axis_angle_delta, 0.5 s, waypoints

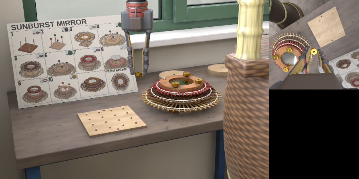R 448 285 143, -1 1 -100, 35 94 0, 23. Camera -647 569 474, 92 -23 -33, -25 -97 -3

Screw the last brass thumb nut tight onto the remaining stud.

position: 4.0 -9.5 -0.9; rotation: -0.01 -0.02 1.00 23.5; gripper: 1.7
